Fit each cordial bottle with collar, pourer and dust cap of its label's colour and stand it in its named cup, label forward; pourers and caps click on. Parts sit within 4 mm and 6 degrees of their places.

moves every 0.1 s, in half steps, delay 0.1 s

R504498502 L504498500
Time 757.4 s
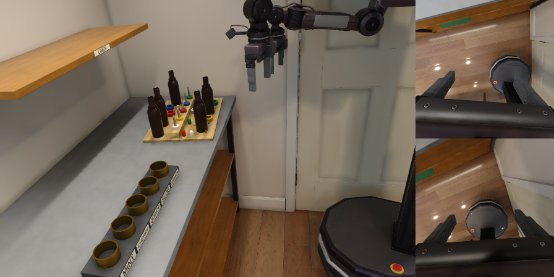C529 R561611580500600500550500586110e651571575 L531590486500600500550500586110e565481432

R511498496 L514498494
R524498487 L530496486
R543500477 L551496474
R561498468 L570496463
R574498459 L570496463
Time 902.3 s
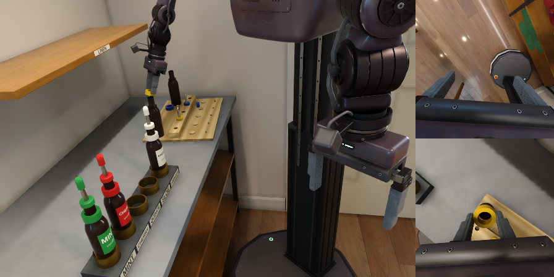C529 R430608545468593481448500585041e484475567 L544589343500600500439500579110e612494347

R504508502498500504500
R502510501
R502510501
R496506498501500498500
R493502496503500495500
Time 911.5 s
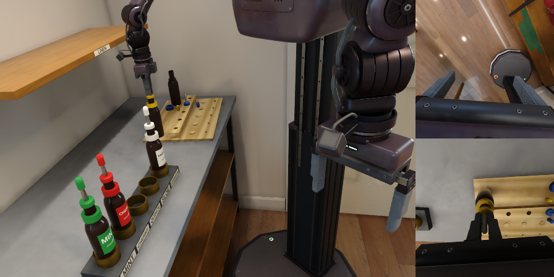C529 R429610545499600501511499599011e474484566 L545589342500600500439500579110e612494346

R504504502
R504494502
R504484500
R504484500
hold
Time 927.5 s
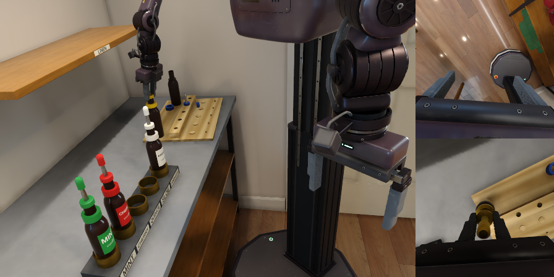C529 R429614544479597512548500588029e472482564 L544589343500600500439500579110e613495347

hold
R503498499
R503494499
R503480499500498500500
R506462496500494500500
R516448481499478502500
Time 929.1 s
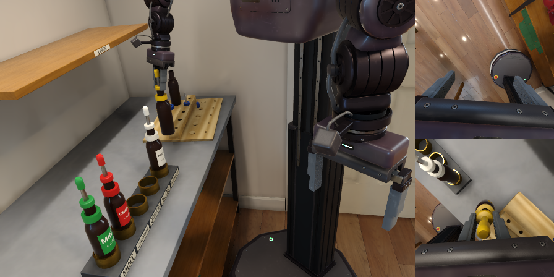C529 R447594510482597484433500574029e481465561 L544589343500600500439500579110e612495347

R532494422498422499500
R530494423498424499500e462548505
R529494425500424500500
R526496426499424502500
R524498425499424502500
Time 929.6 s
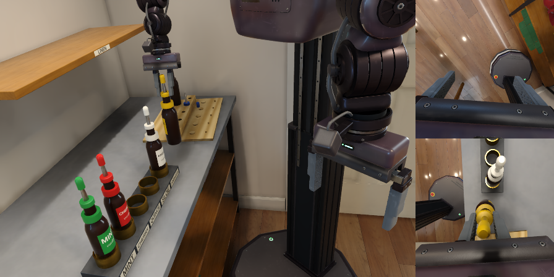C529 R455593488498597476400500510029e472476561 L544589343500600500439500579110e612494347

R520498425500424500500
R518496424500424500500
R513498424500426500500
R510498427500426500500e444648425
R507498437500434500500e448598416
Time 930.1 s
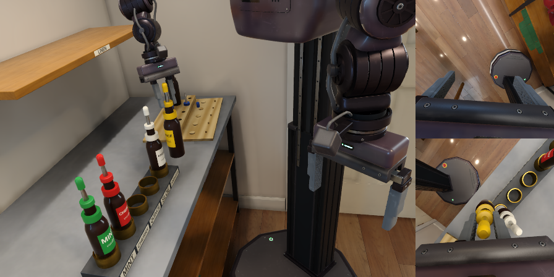C529 R460593467514597480419500441029e455510555 L544589343500600500439500579110e613495347

R505498446500444500500e451546419
R503500450500448500500e448504420
R496498446499444502500e445482412
R488498443499438502500e448472402
R481498439500432500500e454466392
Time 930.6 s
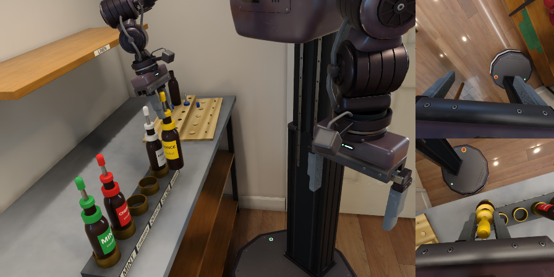C529 R459593451522597491464500407029e441521532 L544589343500600500439500579110e613495347

R474498436498426499500e461454386
R464498437497424501500e470440382
R455498442499424502500e481430381
R447498449499424502500e495422386
R441500457497424501500e510418391
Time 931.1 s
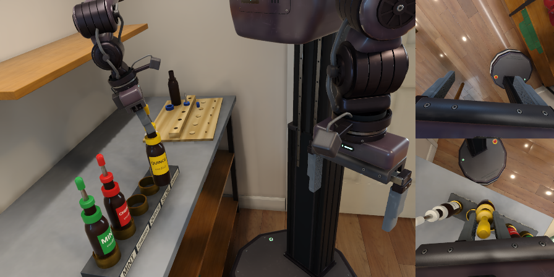C529 R449594434523597509533500406029e431507501 L544589343500600500439500579110e613495347

R436502468497428501500e521424401
R433504478499434502500e525448414
R446504487499446502500
R463504493499462502500
R480506499500480500500
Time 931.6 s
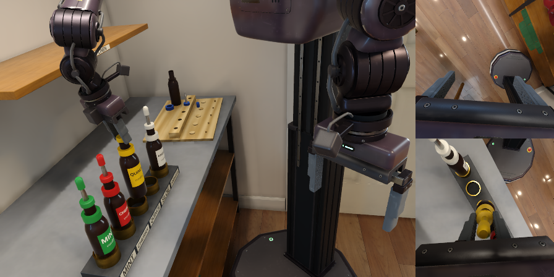C529 R433595426514597519581500441029e436491478 L544589343500600500439500579110e613495347

hold
hold
R502498505500500500500
hold
hold
R500508504
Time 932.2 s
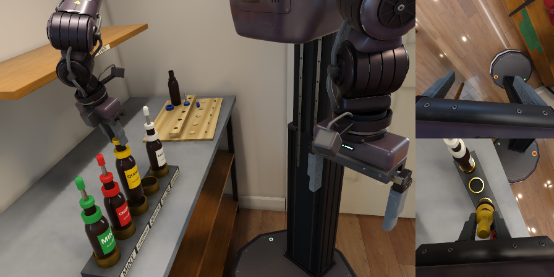C529 R432596425513597520584500446029e437491475 L544589343500600500439500579110e613495347

R498516504500502500500
R500518504
R500516504
R501518503500494500500
R501522503500486500500
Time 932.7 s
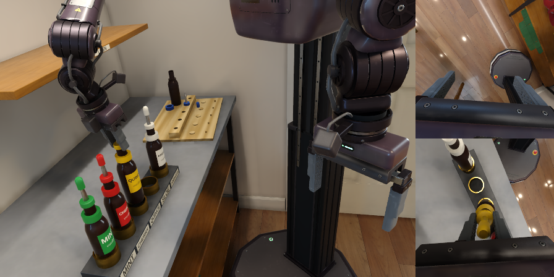C529 R431600426513597520583500445029e436494474 L544589343500600500439500579110e613495347

R501526503500476500500
R501530503499472502500
R501526503499476502500
R500518504498482499500
R500508504
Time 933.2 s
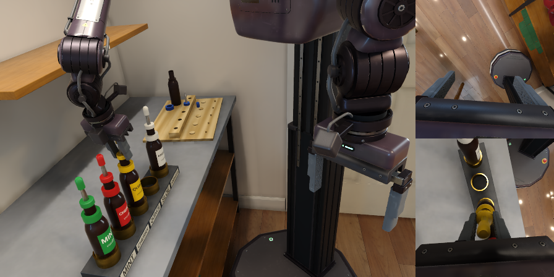C529 R431608425508597523593501463029e438497470 L544589343500600500439500579110e613495347

R501500503500498500500
R501498503
hold
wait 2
R500498504
R499498506
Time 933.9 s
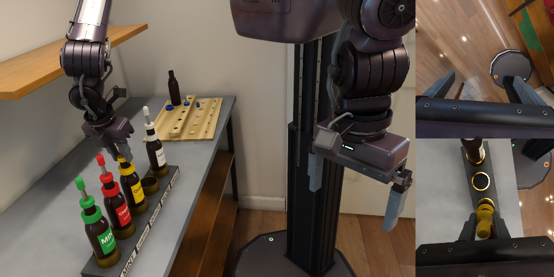C529 R431609425508597523594500466029e438497469 L544589343500600500439500579110e613495347

hold
hold
hold
R502500505500500500519
hold
hold
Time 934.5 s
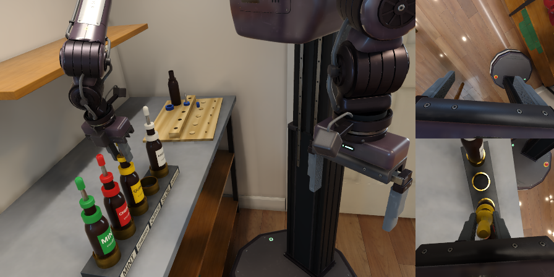C529 R431609426508597523594500466029e438497470 L544589343500600500439500579110e613495347

R501500503
hold
hold
hold
hold
R500476504
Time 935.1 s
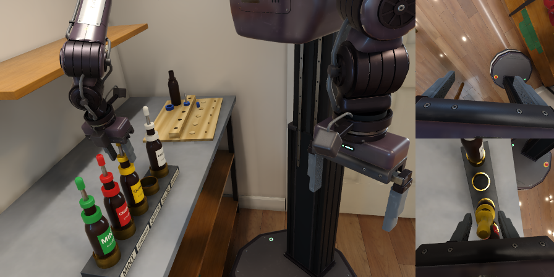C529 R431609426508597523594500466048e438498470 L544589343500600500439500579110e613495347

R501450507500500500503
R501422521500498500500
R504406542
R503412571503496499500
R504430600503494499500
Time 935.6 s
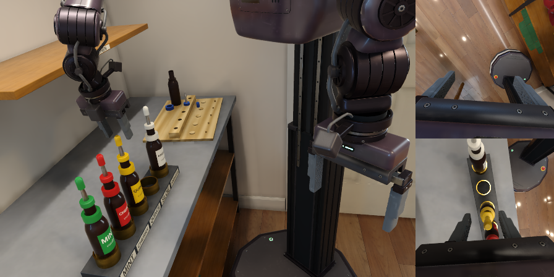C529 R431591431508597523595500468051e436488478 L544589343500600500439500579110e613495347

R504458618503492499500
R504478625504492497500
R504494627505492498500
R504504627504492500500
R506514626504492500500
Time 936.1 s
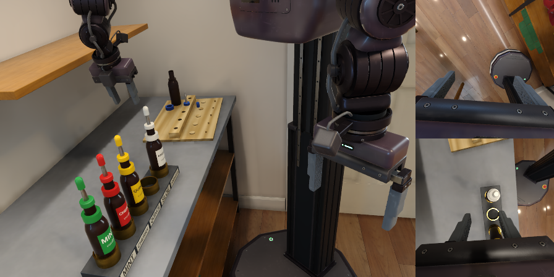C529 R432584464506596526597500475051e435480506 L544589343500600500439500579110e613495347

R505524623504492497500
R504534623504492497500
R504544618504492500500
R505558610504492500500
R504572600503494499500e535562573
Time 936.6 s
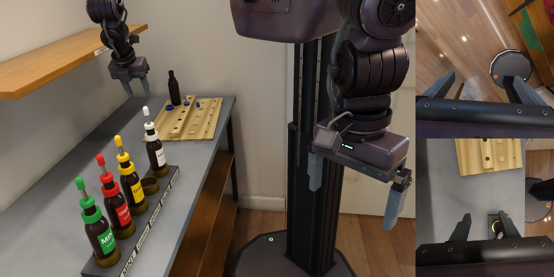C529 R433593496505595530598500482051e441488535 L544589343500600500439500579110e613495347

R504584589502494501500e532568561
R503594580e523554538
R503602566502496501500e508542511 Le495498497
R503608553502496501500e495540493 Le495498497
R502614541e485540477
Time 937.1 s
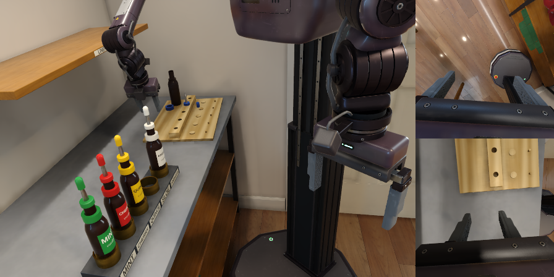C529 R434619518505595532599500487051e449503549 L544589343500600500439500579110e613495347

R503616530502498501500e480552468
R505616521500498500500e480562459
R507610513e481562453
R505584507
R504556504
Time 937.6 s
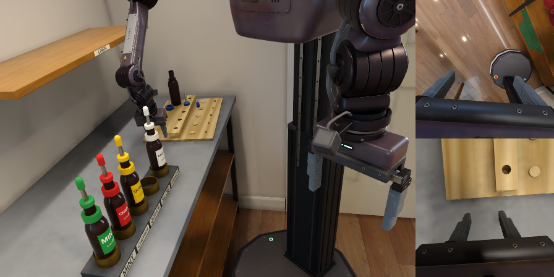C529 R434650524504594533599500488051e444518539 L544589343500600500439500579110e613495347

R504528502
hold
hold
R502498501
hold
hold
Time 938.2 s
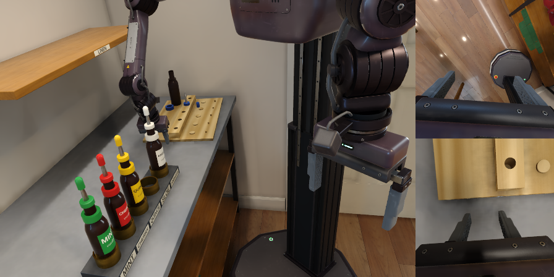C529 R434655525504595532599500488051e443523535 L544589343500600500439500579110e613495347

hold
R501498498
hold
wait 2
B503503500
B512510500
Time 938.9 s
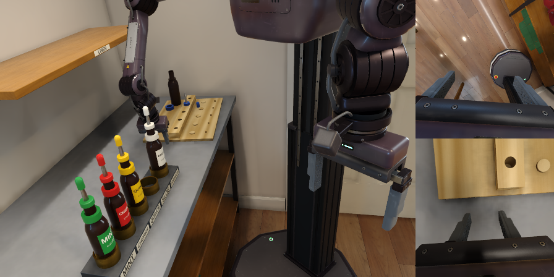C529 R434655524504595532599500488051e443523535 L544589343500600500439500579110e613495347

B521517500
B524518500
B516512500
hold
hold
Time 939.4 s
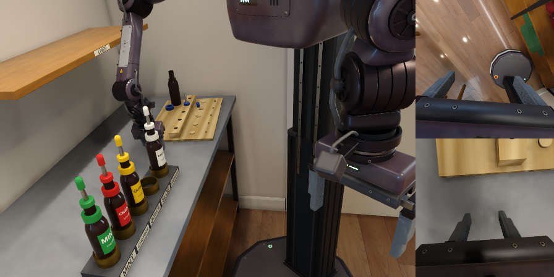C529 R431655512504594533599500488051e440523523 L540590330500600501439500579110e610495336

hold
hold
hold
hold
hold
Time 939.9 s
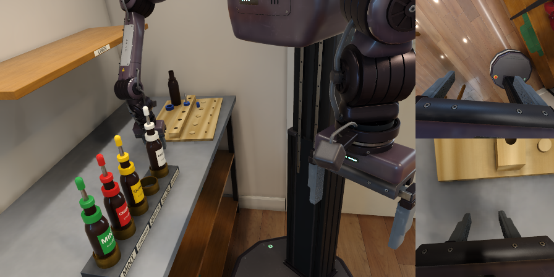C529 R432655515504595532599500488051e440523524 L541588334500600500439500579110e610495336

hold
hold
hold
R502496505
R500490509
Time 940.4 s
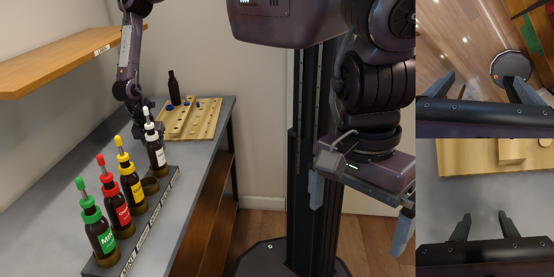C529 R432655514504595532599500488051e440523524 L541589332500600500439500579110e610496336

R500472536500498500500 L502500496
R503456571502494501500
R507460602503492499500
R506472622503492499500
R506482631503492499500
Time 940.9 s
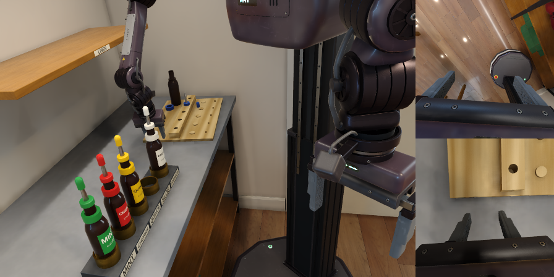C529 R432648528503594534600500492051e445515535 L541589332500600500439500579110e610495336

R505488632504492500500
R505494628504492502500
R505496628504492502500
R504498630504492500500
R506500631503490499500
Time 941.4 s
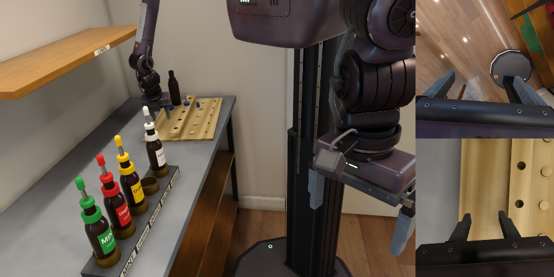C529 R433645563500593537600500500051e455508547 L541589332500600500439500579110e610495336

R505502628502490501500
R506504631504492502500e499526493
R505508623504492502500e495540488
R508512623504492500500e498560486
R504516589502494501500e504562487
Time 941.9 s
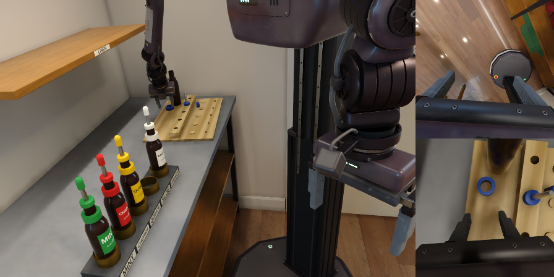C529 R434646599497592539600500508051e455514546 L541589332500600500439500579110e610495336

R506520555502496501500e512554490
R504514524
hold
hold
hold
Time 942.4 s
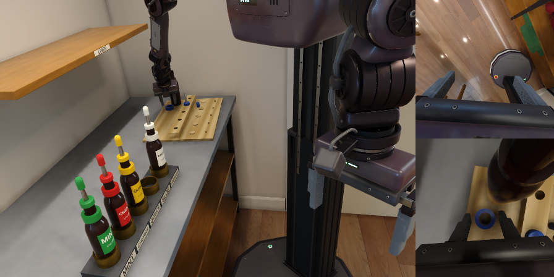C529 R435650613496591540599500511051e457525544 L541589332500600500439500579110e610495336

hold
R504498502
R503504499
R504512497
R503518495
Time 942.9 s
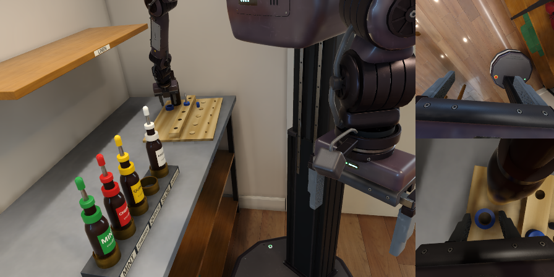C529 R435651612495591540599500511051e457525544 L541589332500600500439500579110e610495336

R504516497
R503510499
R502502501
R503500499
R503500499500500500460
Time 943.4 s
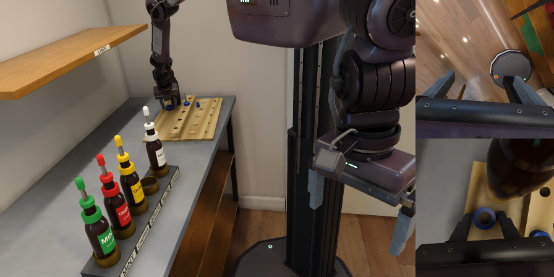C529 R435654612496591541599500511051e458530542 L541589332500600500439500579110e610495336

R503498499500500500460
R503498499500500500460
hold
hold
R502498501499500502460
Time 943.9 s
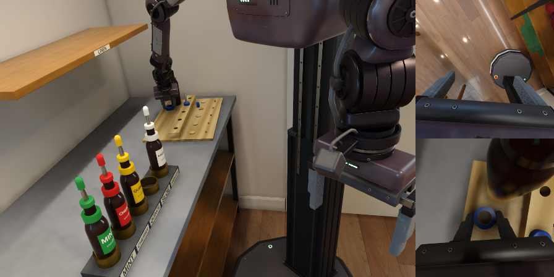C529 R435654612496591541599500511041e458530542 L541589332500600500439500579110e610495336

hold
R502498501500500500500
hold
hold
hold
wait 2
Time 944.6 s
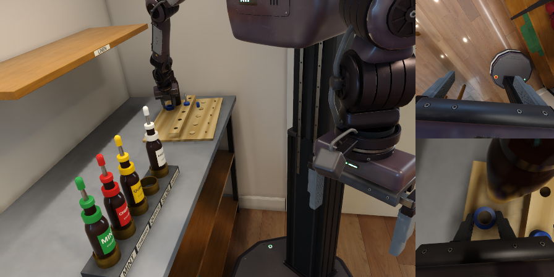C529 R435654612496591540599500511041e458530543 L541589332500600500439500579110e610495336

R502476501
R502450501
R501418503
R504396500
R506380501502500501500
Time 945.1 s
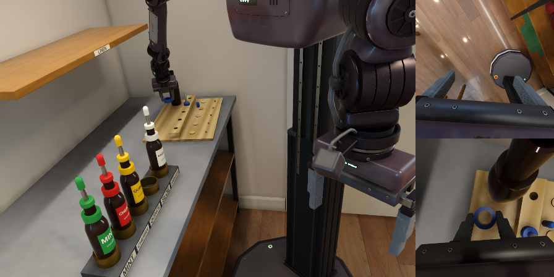C529 R434641612495591541599500511041e456518546 L541589332500600500439500579110e610495336

R507378504504500500500
R509378509509500500500
R509386513511500501500
R513412520517500502500
R516444526523500503500e508462493
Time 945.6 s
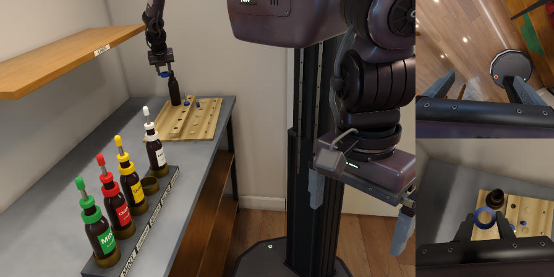C529 R436610615494588547599500511041e468486554 L541589332500600500439500579110e610495336

R521474533531500504500
R525492539536500504500
R521506533530500504500
R515514523521500502500
R510510512
